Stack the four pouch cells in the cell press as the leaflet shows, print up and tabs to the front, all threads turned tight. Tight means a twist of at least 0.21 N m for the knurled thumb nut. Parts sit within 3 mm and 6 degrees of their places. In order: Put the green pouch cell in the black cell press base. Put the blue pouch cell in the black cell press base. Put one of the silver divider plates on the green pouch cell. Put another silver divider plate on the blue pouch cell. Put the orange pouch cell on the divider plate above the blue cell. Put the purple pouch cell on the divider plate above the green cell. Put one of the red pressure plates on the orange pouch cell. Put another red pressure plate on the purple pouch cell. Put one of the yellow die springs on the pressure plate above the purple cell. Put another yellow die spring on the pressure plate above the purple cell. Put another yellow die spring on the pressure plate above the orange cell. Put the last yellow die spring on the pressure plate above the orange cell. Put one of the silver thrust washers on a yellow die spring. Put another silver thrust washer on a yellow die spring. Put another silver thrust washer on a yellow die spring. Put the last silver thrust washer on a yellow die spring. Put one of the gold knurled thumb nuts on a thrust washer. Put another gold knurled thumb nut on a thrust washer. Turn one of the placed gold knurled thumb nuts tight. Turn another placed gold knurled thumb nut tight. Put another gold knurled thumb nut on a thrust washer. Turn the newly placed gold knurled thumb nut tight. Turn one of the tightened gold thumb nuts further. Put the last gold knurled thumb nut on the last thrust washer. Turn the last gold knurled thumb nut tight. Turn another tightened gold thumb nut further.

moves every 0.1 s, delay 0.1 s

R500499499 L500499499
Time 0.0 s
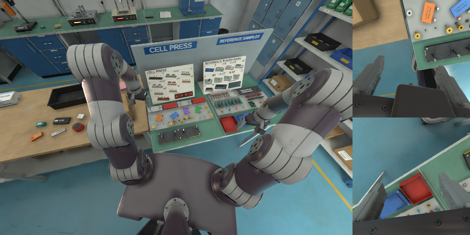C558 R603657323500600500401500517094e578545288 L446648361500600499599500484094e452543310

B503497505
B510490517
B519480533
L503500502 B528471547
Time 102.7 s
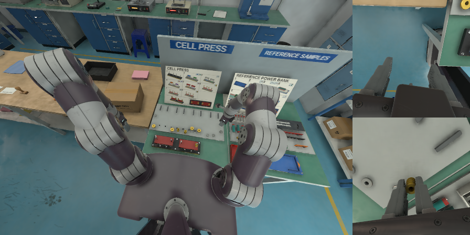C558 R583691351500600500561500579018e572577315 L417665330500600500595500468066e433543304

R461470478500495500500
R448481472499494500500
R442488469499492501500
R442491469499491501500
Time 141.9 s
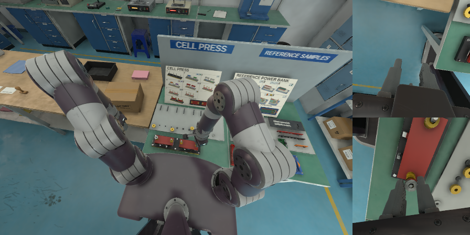C558 R534683310500600499469501595023e538557298 L417664330500600500598500481035e435544304

R501505498
R501504499
R500503499e501504498 Le500500501
hold
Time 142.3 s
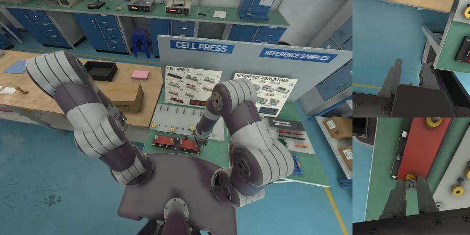C558 R534685310500600499469501595023e537559299 L417664330500600500598500481035e435544304

hold
R501500499
hold
hold
R501500499500500500512
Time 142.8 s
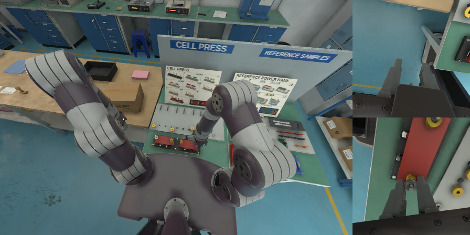C558 R534685310500600499469501595023e537559299 L417664330500600500598500481035e434544304

hold
hold
hold
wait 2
R501488499
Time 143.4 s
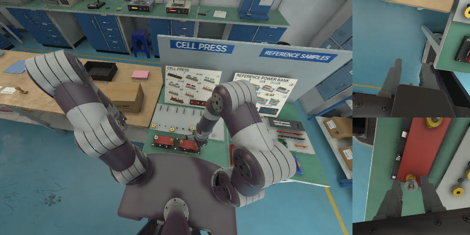C558 R534685310500600499469501595035e537559299 L417664330500600500598500481035e434544304

R504478501
R519478511500502500500
R536485522500503500500
R549499530501505500500
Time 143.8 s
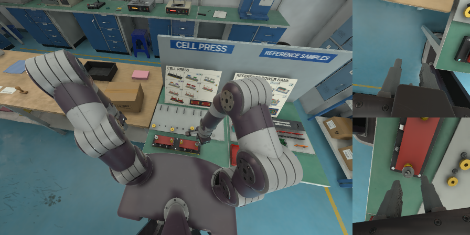C558 R539678314500600499471501596035e542554295 L418664330500600500598500481035e435544304

R555515533501506499500
R552528532500506499500
R545534528500506499500
R534529520501504499500
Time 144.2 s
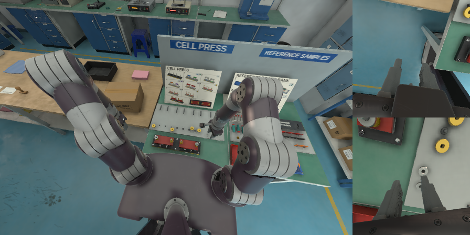C558 R560686327499600499479501598035e556560304 L417664330500600500598500481035e434544304

R524520513502502498500
R513510506
R504503501501501499500
hold
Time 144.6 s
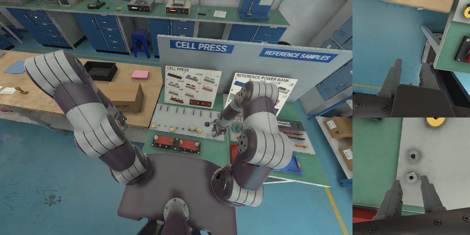C558 R568693332500600500482500598035e564570310 L417664330500600500598500481035e434544303

hold
R501506499
R501512499
R500515499
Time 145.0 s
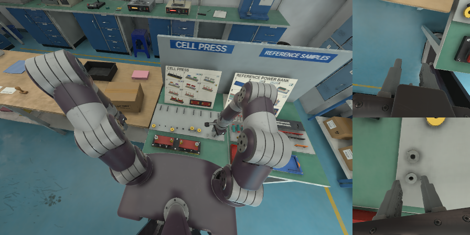C558 R569695333500600500482500598035e564571311 L417664330500600500598500481035e434544304

R500515499
R500511499
R500505499
R500502499
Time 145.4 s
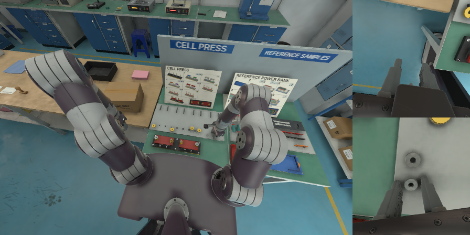C558 R568701332500600500482500598035e564576313 L417664330500600500598500481035e434544303

hold
hold
R501499499500500500485
hold
hold
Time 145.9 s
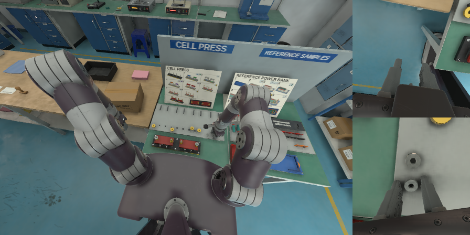C558 R568701332500600500482500598023e565577314 L417664330500600500598500481035e434544304

hold
R500499499500500500496
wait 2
R500495499
R500489499
R500483499
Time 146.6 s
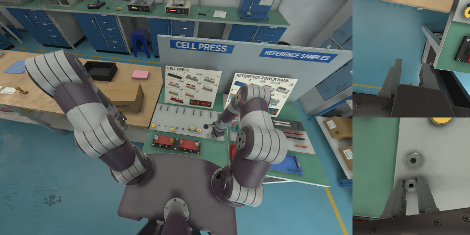C558 R568701332500600500482500598023e564576313 L417664330500600500598500481035e434544303

R499478498
R491471496
R481465493
R465468489
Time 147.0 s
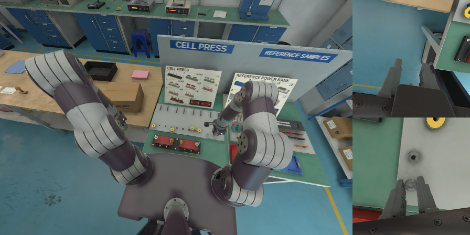C558 R567691332501600501482500598023e562568309 L417664330500600500598500481035e434544304

R452476485
R445483483
R442487481
R442492481
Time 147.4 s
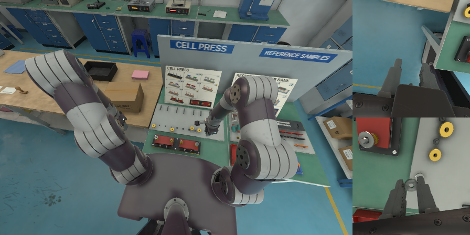C558 R548680327502600501482500598023e549557301 L417664330500600500598500481035e434544304

R443496481
R446500482
R451502483
R462502487
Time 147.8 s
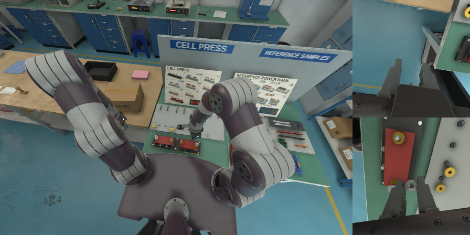C558 R524678319502600501482500598023e533555296 L417664330500600500598500481035e435544304

R475502491
R487501495500500502500
hold
hold
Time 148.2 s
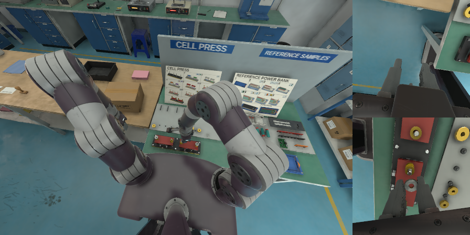C558 R512679315501600500482500598023e526557293 L418664330500600500598500481035e435544304

R501500499
R500500499
R498500499
R496501498
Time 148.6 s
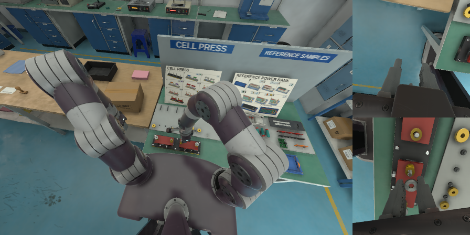C558 R512679315500600500482500598023e525557293 L418664330500600500598500481035e435544304

R496501498
R496502498
R496502498
R496503499499500501500
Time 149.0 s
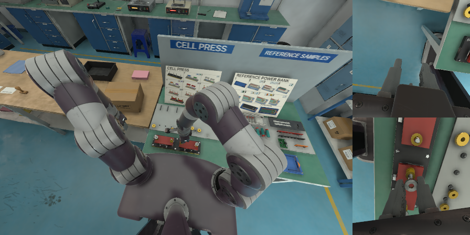C558 R510680315500600500482500598023e524557293 L418664330500600500598500481035e435544304

R497503499
R499504499
R501505499
R501505499
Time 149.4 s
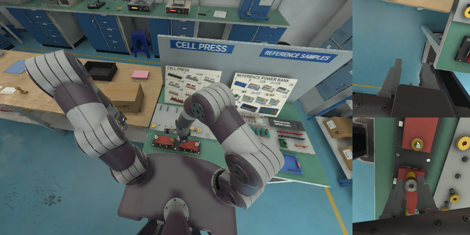C558 R508681315500600499482501598023e523559294 L418664330500600500598500481035e435544304

R501505499
R501504499
R501504499
R501504499
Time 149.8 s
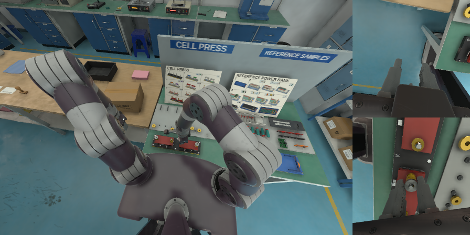C558 R508684315500600499482501598023e522561296 L418664330500600500598500481035e435544304

R501503499
hold
R500500499
hold
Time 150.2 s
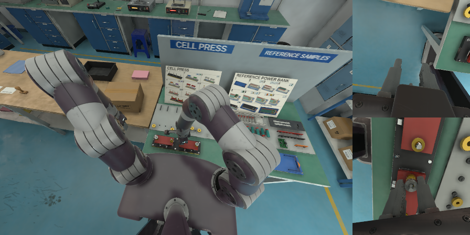C558 R508685315500600499482501598023e522562296 L418664330500600500598500481035e435544304

R501500499
hold
R501500499500500500512
hold
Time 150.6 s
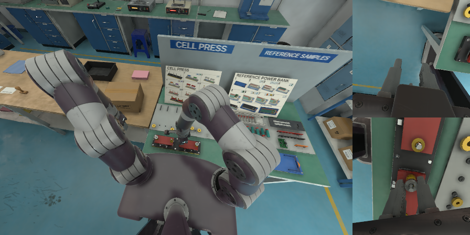C558 R508685315499600499482501598023e522562296 L418664330500600500598500481035e435544304

hold
hold
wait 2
R501488499
R504477500
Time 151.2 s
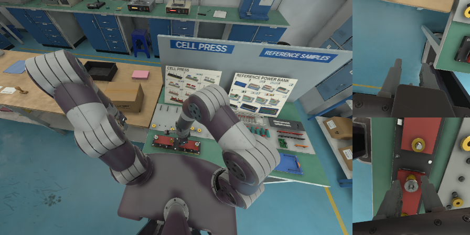C558 R508685315500600499482501598035e521562296 L418664330500600500598500481035e435544304

R520477506500502500500
R538483513500503499500
R551493518500505499500
R559503521500507499500
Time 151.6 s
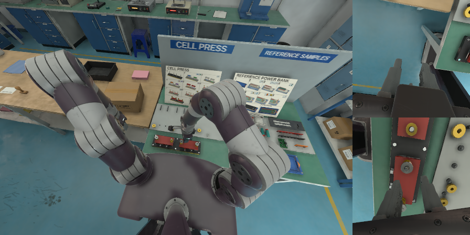C558 R516677318499600499485500599035e530555295 L418664330500600500598500481035e435544304

R560516521501508499500
R558525520501508499500
R553528519501507499500
R548529516501506498500
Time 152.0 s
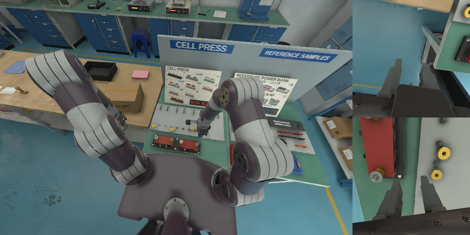C558 R541683327499600500496500600035e545560303 L417664330500600500598500481035e434544304

R537524511501505498500
R526516507
R514508504501501499500
hold
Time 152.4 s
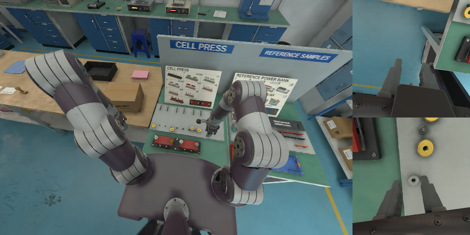C558 R556693333500600500502500600035e555569310 L417664330500600500598500481035e434544303

hold
hold
R501506499
R501512499
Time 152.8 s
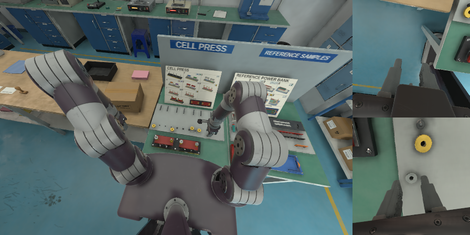C558 R557693333500600500503500600035e556570311 L417664330500600500598500481035e434544304

R501515499
R501514500
R501510500
R501506499
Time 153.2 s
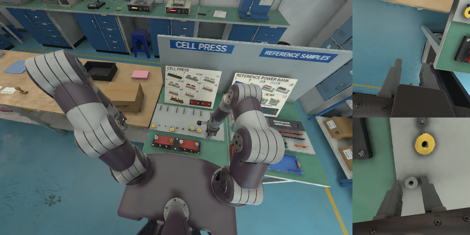C558 R558700333500600500503500600035e556575314 L417664330500600500598500481035e434544304

hold
R500500498
R500500498500500500485
hold
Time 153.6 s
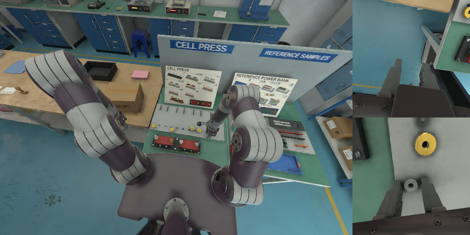C558 R558701333500600500503500600035e556577314 L417664330500600500598500481035e434544304

hold
hold
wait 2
R500494499
R500489499
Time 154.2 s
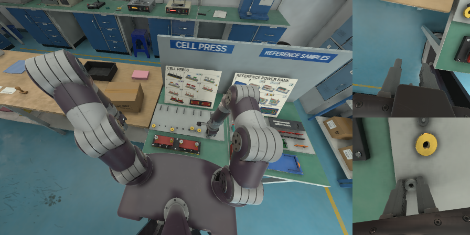C558 R558701333500600500503500600022e556577314 L417664330500600500598500481035e434544304

R501484499
R499478499
R490469497
R478463494
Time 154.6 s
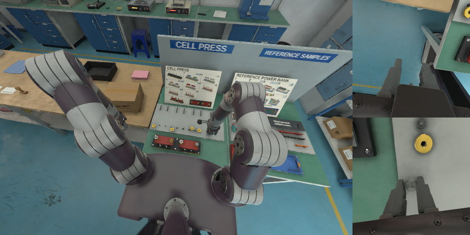C558 R557693333500600500503500600022e556571311 L417664330500600500598500481035e434544303

R461468489
R447476485
R441483484
R439487484
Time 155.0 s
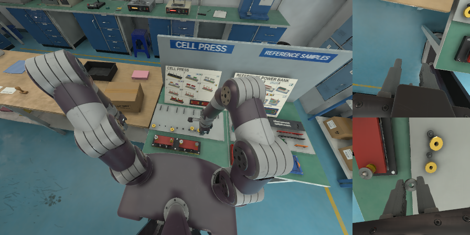C558 R539681328501600501503499600022e545559303 L417664330500600500598500481035e434544304

R438492483
R438496482
R441500483
R446502485
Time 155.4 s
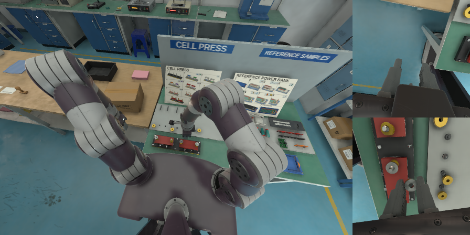C558 R512678322502600501503499600022e528557296 L417664330500600500598500481035e435544304

R458503488
R471502491
R485501495
hold
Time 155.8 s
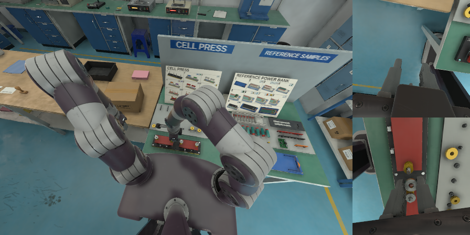C558 R496679318502600500503500600022e517560293 L418664330500600500598500481035e435544304

hold
hold
R500499498500500501500
R498500499
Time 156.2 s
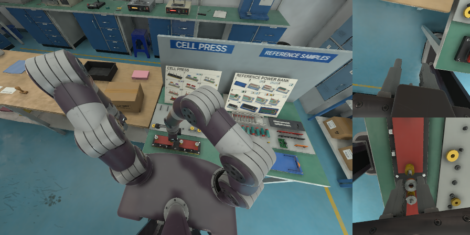C558 R495679317501600500503500600022e516560293 L418664330500600500598500481035e435544304

R497501499
R496502499500501500500
R496502499
R496502500499500501500
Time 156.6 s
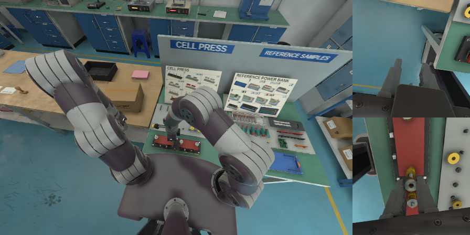C558 R494680317500600500504500600022e516561293 L418664330500600500598500481035e435544304

R497502500
R499503499
R500504499
R500505499
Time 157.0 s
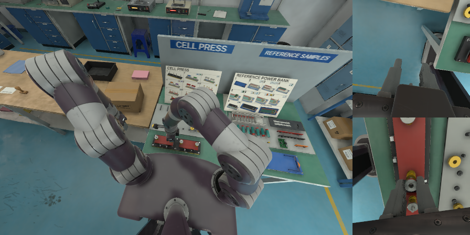C558 R492681317500600499503501600022e515562294 L418664330500600500598500481035e435544304

R501505499
R501504499
R501504499
R501504499
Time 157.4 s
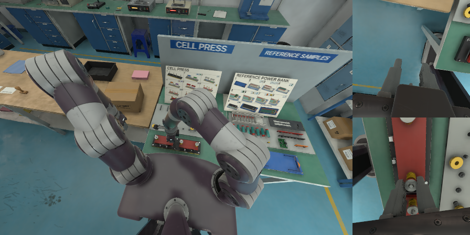C558 R492684318500600499503501600022e514564294 L418664330500600500598500481035e435544304

R500504499
R500503499
R501501499
hold
